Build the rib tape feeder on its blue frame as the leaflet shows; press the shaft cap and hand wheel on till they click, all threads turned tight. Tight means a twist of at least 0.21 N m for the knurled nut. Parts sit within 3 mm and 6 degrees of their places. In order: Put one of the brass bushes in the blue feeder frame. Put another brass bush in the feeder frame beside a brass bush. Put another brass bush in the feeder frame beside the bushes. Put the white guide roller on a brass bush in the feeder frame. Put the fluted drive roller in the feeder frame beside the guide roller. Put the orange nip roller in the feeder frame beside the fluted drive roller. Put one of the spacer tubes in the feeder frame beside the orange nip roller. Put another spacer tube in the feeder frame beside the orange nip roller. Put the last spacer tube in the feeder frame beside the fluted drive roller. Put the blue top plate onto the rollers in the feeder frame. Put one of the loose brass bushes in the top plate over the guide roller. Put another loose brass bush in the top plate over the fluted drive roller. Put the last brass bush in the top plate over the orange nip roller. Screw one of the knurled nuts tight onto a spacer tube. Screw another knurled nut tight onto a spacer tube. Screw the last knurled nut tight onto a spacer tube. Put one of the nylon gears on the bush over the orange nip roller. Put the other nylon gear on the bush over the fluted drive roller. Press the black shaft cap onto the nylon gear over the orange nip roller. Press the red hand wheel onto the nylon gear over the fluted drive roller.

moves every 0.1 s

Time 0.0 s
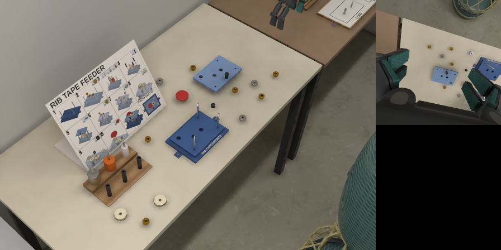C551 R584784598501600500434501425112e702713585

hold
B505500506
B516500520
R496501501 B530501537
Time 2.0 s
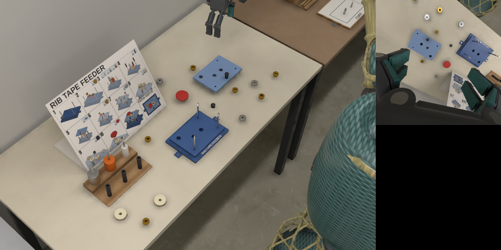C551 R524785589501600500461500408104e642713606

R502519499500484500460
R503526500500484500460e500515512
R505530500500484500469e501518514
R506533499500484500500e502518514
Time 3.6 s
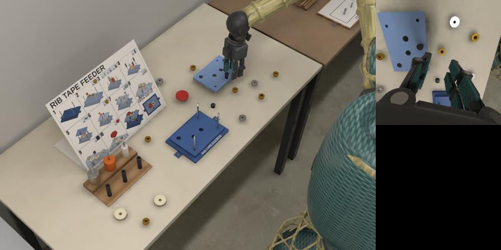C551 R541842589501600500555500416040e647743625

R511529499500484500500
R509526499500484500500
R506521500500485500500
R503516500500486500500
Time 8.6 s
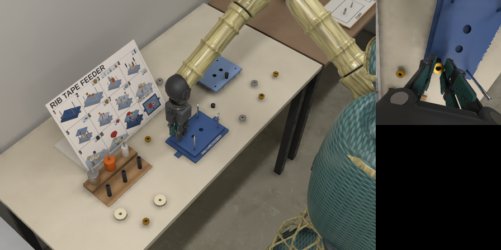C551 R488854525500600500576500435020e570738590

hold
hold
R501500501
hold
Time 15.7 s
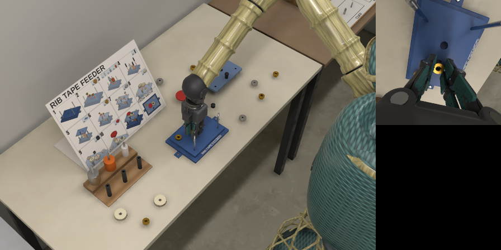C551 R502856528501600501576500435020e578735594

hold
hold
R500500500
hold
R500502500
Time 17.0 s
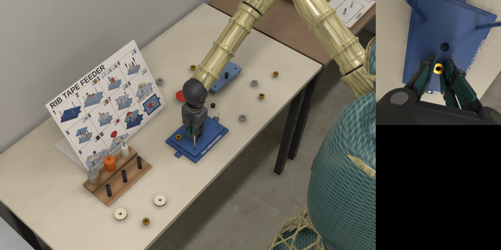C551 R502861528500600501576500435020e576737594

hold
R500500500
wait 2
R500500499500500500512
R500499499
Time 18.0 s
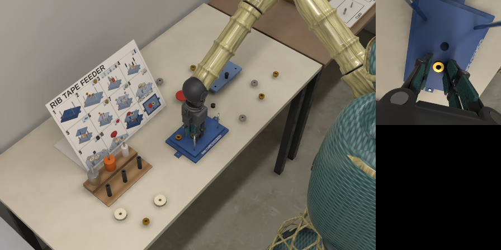C551 R502858528500600501576500435032e577736594

R500472500e512490503
R502463501e517487504
R509459507e526483507
R518461514e534483512
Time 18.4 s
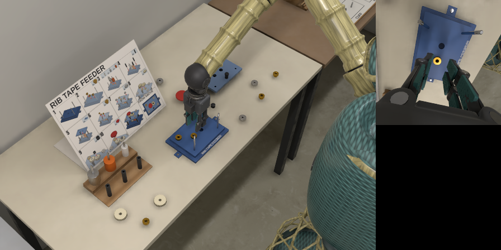C551 R503845529500600501576500435032e585730596

R529472522e541489519
R537486528e545495523
R540495531e548500525
R542499532e548504525
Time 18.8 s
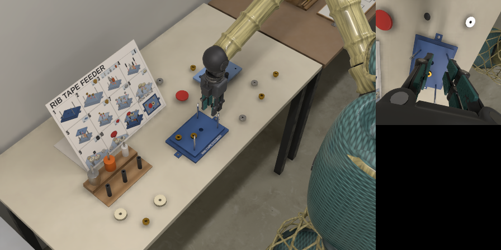C551 R520837542500600500576500435032e604727606

R542503532e548508524
R542506532e548510522
R541509531e549514522
R542510531e550517521
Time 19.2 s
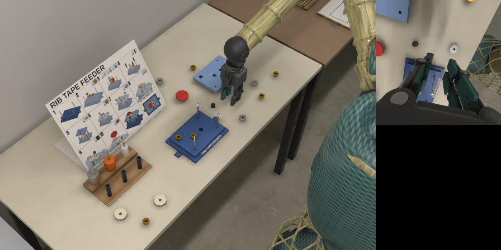C551 R538839556500600500576500435032e626732617

R541512531e550519519
R541514532e551522517
R540515531e552526515
R540517530e553530514
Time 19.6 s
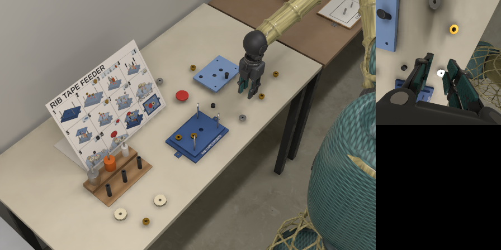C551 R555845570500600500576500435032e650742625

R539519530e553534512
R536520527e549536509
R528522520e536531506
R518521513e520522504
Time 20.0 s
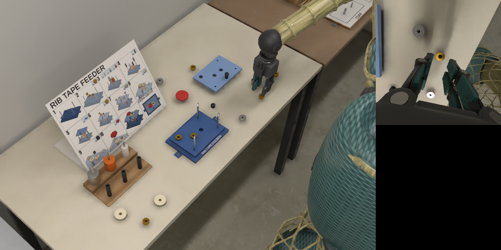C551 R568853579500600499576500435032e671758629

R509517506e506512502
R503512502e498503501
R500506500e495500500
hold
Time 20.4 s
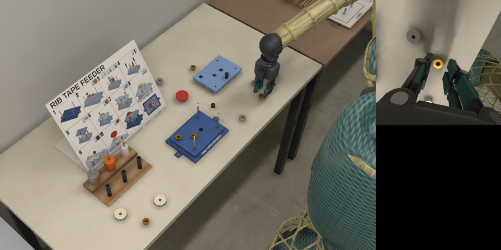C551 R570858581500600500576500435032e673761630

hold
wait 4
R499499499
hold
hold
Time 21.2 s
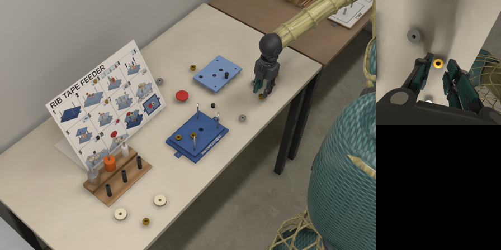C551 R570858581500600500576500435032e672761630

hold
R500505500501500500508
R500511500
R500513500
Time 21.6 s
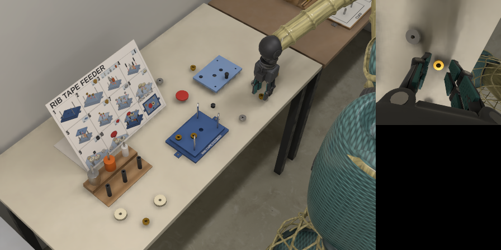C551 R570861581500600501576500435040e671760630

R500511499
R500508499
R500504500
R500502500
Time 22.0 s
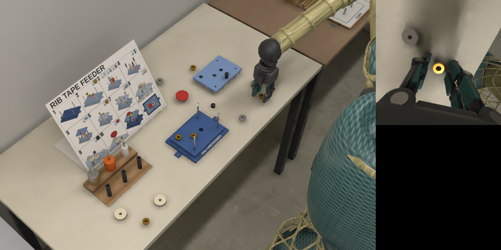C551 R570864581500600501576500435040e669761631

hold
hold
hold
R500499499500500500470
hold
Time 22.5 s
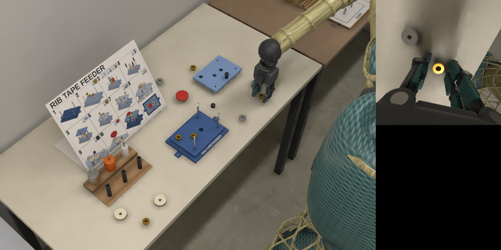C551 R570864581500600501576500435032e669761631

hold
hold
hold
hold
R498496499
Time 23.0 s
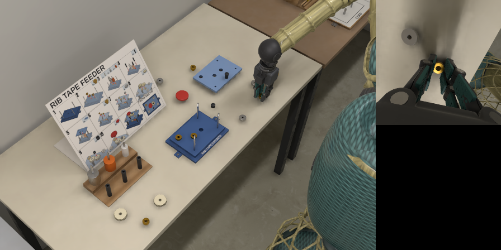C551 R570864581500600501576500435020e669761631

R497489498
R491481493e491489497
R481477485e477479496
R471476479e463470494
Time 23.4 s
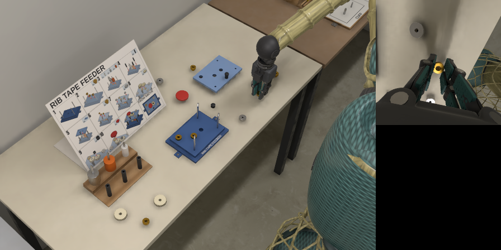C551 R566857578500600501576500435020e664755629

R465475475e455467491
R464475473499500500500e453469488
R463476472e454472486
R462479471e454475485
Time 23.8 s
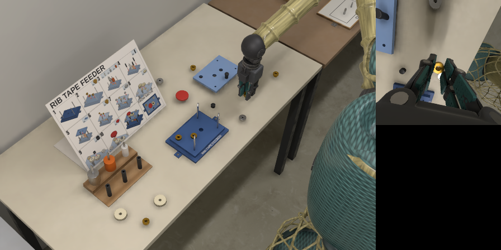C551 R553848569501600501576500435020e644741624

R460480471e454477483
R460481471e455480482
R460484471e456483481
R459486471e456486480
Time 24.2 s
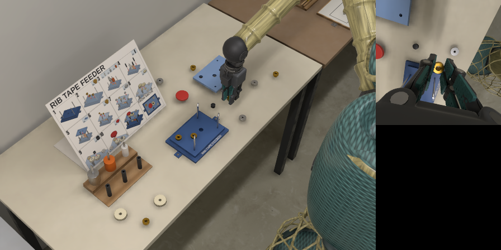C551 R534839554501600501576500435020e623732615

R459489470e455489479
R459495470e454492478
R459503470e452497478
R465516475
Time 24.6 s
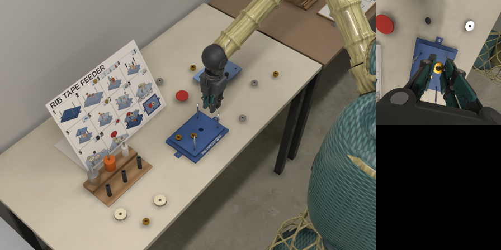C551 R516837541501600501576500435020e602728605

R475531482499500501500
R486539490e471516494
R495536497e481517499
R500526500e490512501
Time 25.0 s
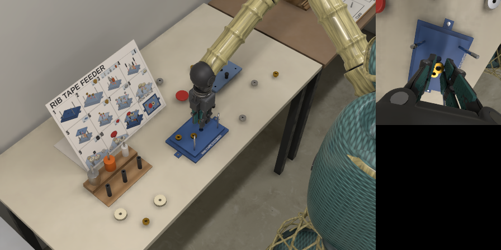C551 R508851536501600500576500435020e588734601

R501517501e494508501
R501509501
hold
hold
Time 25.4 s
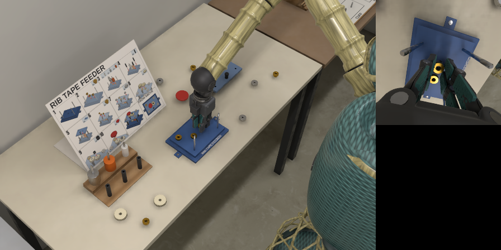C551 R509856536500600500576500435020e587736601

R500500499
hold
hold
hold
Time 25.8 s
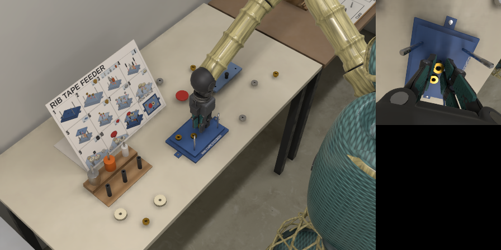C551 R509856536500600500576500435020e587736601

R500502500
R500504500
R500505500
R500506499
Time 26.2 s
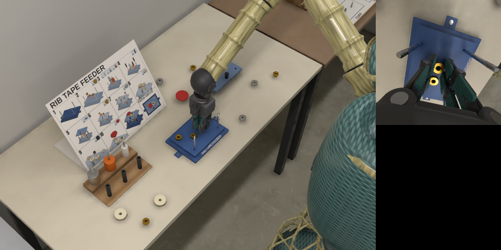C551 R509858536500600500576500435020e586736601

R500506499
R500505500
R500506500
R500505500
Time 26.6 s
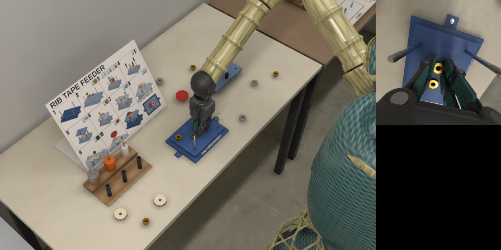C551 R509861536501600500576500435020e585737601

R500503499501500500500
hold
hold
R500501500500500500512
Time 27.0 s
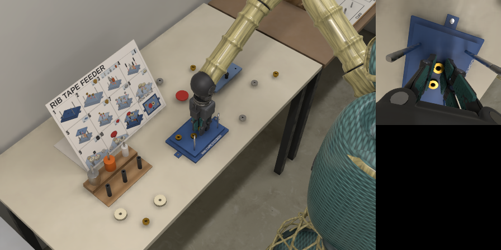C551 R509861536500600501576500435020e584737600

hold
R500500500
R500497500
R500490500e505499503
